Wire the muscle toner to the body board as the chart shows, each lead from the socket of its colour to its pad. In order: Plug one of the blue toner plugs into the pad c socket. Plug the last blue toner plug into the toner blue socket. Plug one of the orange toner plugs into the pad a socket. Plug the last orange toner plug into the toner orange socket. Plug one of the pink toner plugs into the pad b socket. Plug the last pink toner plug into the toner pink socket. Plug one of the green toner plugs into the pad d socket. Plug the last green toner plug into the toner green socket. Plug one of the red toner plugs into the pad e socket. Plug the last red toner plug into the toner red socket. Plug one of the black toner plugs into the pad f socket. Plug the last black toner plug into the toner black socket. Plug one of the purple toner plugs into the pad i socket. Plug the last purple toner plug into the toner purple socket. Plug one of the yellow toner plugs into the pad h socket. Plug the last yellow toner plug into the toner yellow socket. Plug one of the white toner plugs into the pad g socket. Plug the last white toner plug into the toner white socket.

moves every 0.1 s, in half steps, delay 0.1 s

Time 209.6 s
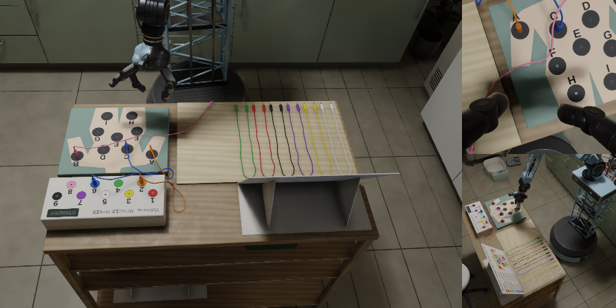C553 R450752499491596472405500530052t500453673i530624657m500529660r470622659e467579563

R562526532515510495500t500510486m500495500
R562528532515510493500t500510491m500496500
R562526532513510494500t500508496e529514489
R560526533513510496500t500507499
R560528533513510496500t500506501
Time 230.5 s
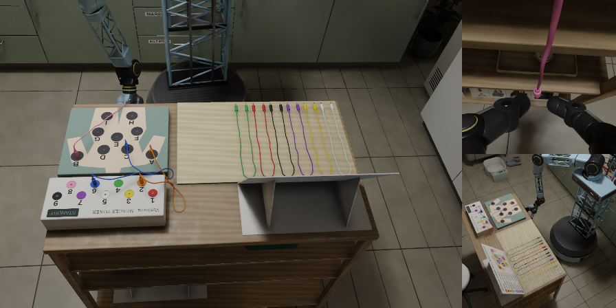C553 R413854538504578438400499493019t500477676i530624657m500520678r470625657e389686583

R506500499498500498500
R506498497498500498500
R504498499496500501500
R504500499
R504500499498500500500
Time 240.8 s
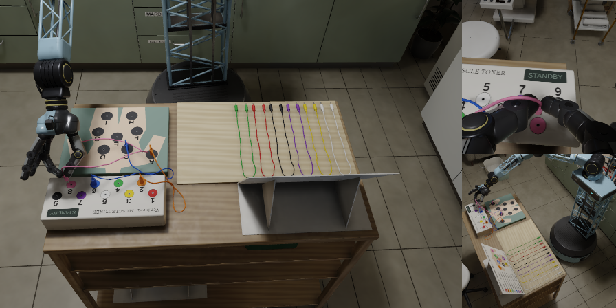C553 R392756421509568427400503491001t500488676i530598676m500512678r470603673e391660576

R498520512
R498526512504500499500
R498526511
R501522506
R501518504
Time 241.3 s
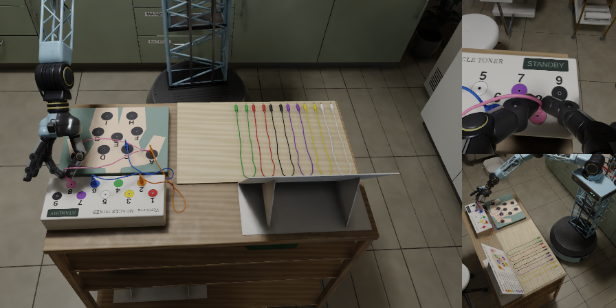C553 R392762423509570429400503491001t500488676i530598676m500512678r470603673e391662576

R500514500
R500512500
R502508500
R502506500
hold
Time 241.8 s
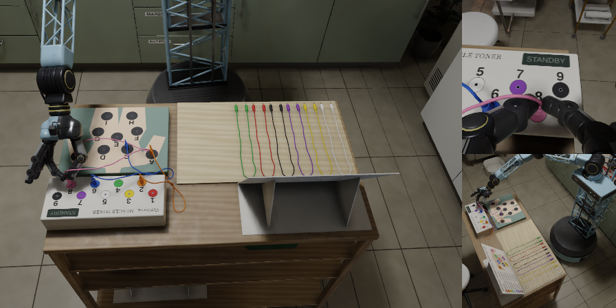C553 R392765423509569429400503491001t500488676i530598676m500512678r470603673e391665576

hold
R500504502
hold
R502504502500502502500
R504506499501502504500
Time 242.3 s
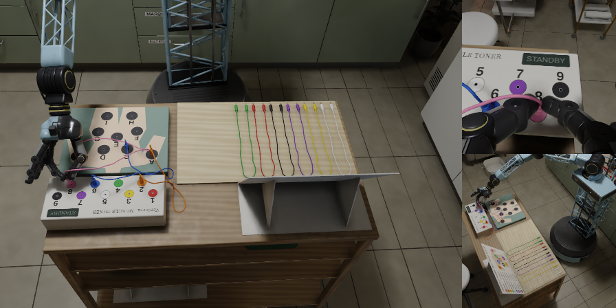C553 R392765424508569429400503491001t500488676i530598676m500512678r470603673e391664575

R506510499501502504500
R502516502501504504500
R502520502
R502520500
R500526500
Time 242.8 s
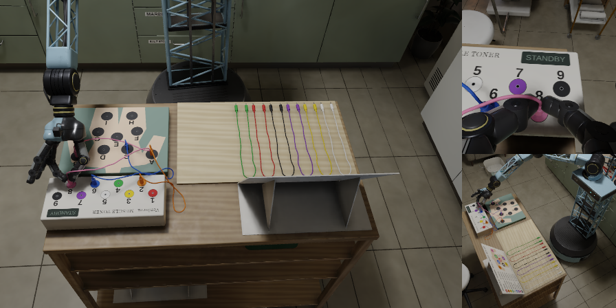C553 R393767423505569428400500493001t500488676i530598676m500512678r470603673e394660573

R500528502
R500526502e498526502
R500526502e498528502
Re502516500
hold
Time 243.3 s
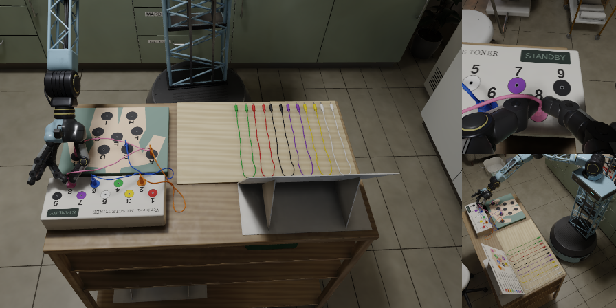C553 R392768423505569428400500493001t500488676i530598676m500512677r470603673e394663573

hold
hold
R500512502
R500502502t500507497i500501499r500501499
R500502502t500503498i500507496m500493497r500506496
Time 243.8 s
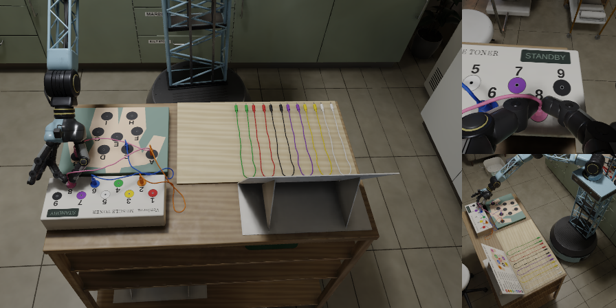C553 R393768423505570428400500493001t500488676i530598676m500512677r470603673e394661573

R500502502t500495499i500515491m500502499r500515489
Rt500490500i500516490m500508500r500516489
Rt500490501i500516489m500509501r500513490
Ri500513490m500508501r500510492
Rt500496500i500511491m500503501r500505495
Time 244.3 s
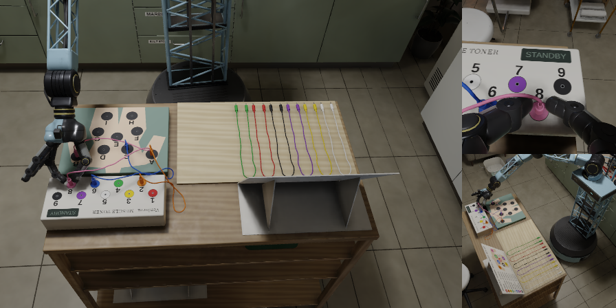C553 R393768424505570429400500493016t500479676i530616664m500519678r470620661e394661573

Rr500505496
Rr500504496
Ri500501499
Rr500502498
hold
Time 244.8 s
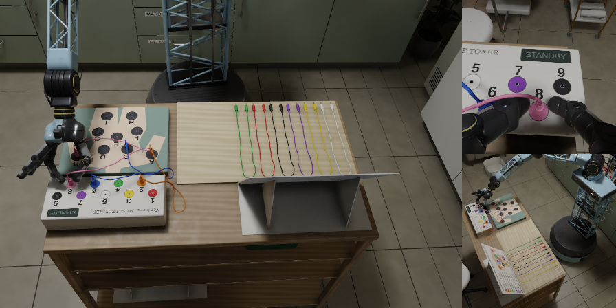C553 R393768424505570429400500493020t500477676i530625657m500521678r470625656e394661573

hold
R499496504t500503500m500496500
R500490510t500501500m500497499
R501478516t500504499i500497503m500493498r500496503
R507470521t500502500i500500499m500498500r500499500
R515462528t500501500i500500499m500499500
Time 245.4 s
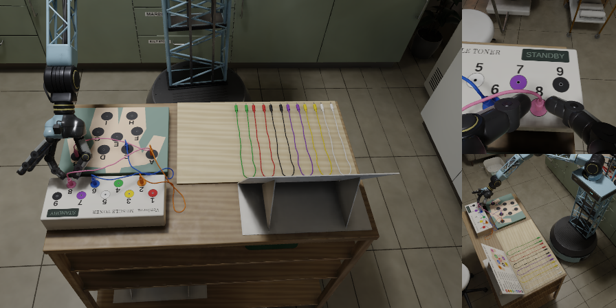C553 R393764427505570428400500493013t500479675i530624658m500516677r470622659e393653574

R526456534t500503499i500499501m500496499r500499501
R536460537500500500500t500501500i500503497m500500501r500502499
R545466537i500504497m500497499r500501500
R559476541500500502500t500500501i500504497m500502501
R573482547498500502500e598396456
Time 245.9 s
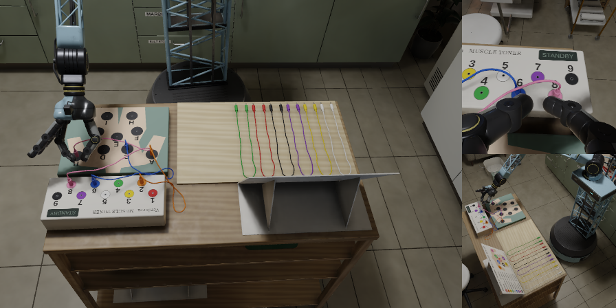C553 R404755437505569428400500493010t500481675i530623658m500514677r470625657e405624568

R583492549e601414459
R586502555t500501500
R588508557500502502500
R592510556
R592510556
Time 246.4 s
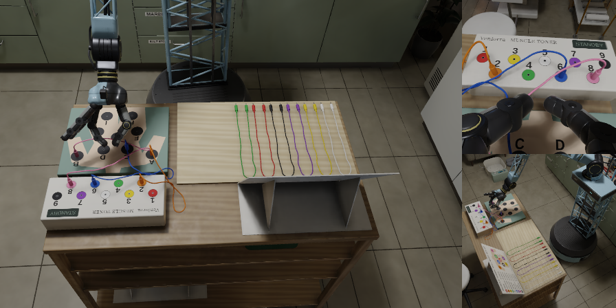C553 R427754452503568426400499495011t500481676i530624658m500516678r470624657e431606558

R590512556504500501500
R592512556506500501500e592470479
R596510555509502503500e594472483
R596510555511502502500e587474488
R592508556512500502500e584474492
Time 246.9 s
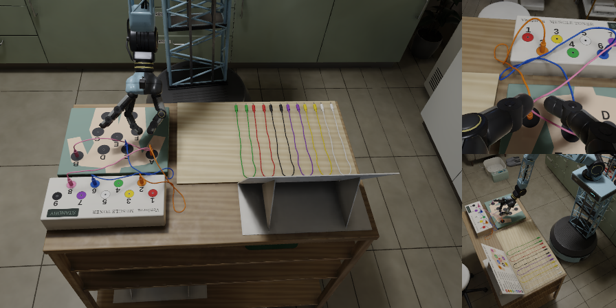C553 R452757467501572430400498496011t500481676i530624658m500516678r470624657e454598553

R592508554514500502500e585474496
R592510554516500501500e587476498
R594508554518500501500e587476502
R592508556520500501500e586478506
R592508554520500501500e587480510
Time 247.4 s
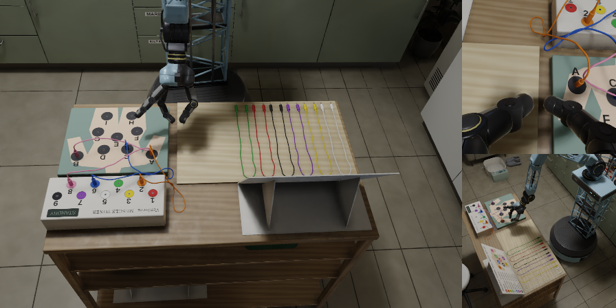C553 R474759480501580440400498496011t500481676i530624658m500516678r470624657e472593553

R594508554522500500500e587482512
R594508554525500502500
R592506552525500502500
R592508552526498500500
R592510554528498499500
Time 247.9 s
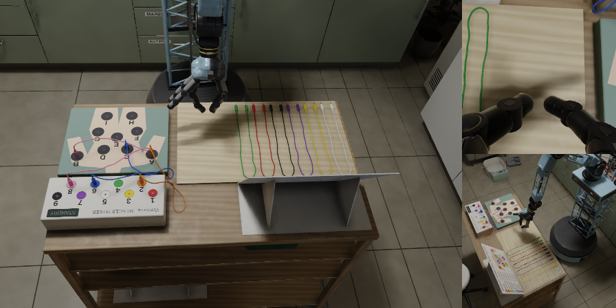C553 R501762497501592460400499495011t500481676i530624658m500516678r470624657e499587557

R587512551529500501500
R585514547531500501500
R580524542531498501500
R569534535531498501500
R558544531531498501500
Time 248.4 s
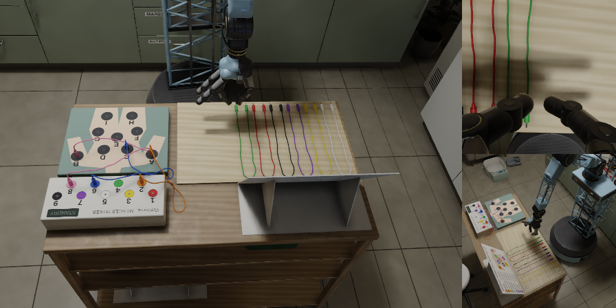C553 R523767510500599486400500495011t500481676i530624658m500516678r470624657e518591559

R549548526527498502500
R538548522518500501500e521546478
R529542518508500499500e511538482
R520532513e508526489
R513520508
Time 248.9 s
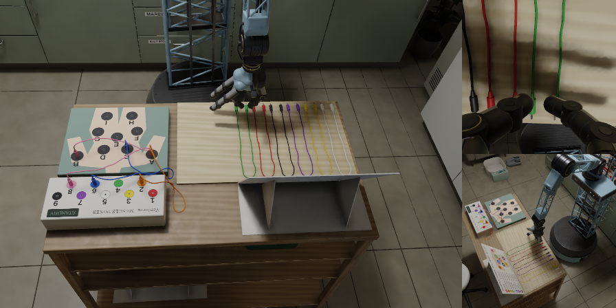C553 R533779516500600500400500494011t500481676i530624658m500516678r470624657e525601555

R507510503
R502504502
hold
hold
R498502500
R498508502t500504500m500497500
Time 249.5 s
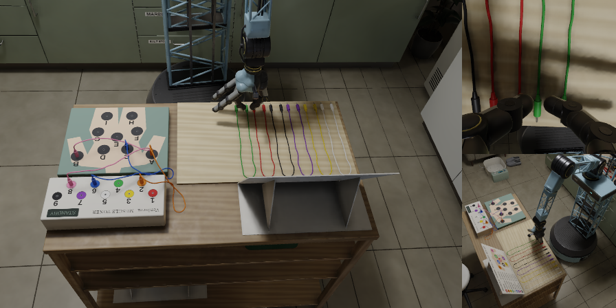C553 R534780516500600499400500494011t500481676i530624658m500516678r470624657e525603555

R500516502t500502499i500500499m500496499
R500526502500498500500t500501500i500501499m500499500
R500530502m500499500
R497526505t500503499i500502498m500496498r500499501
R495518505500500500500t500501500i500503497m500499500r500500499
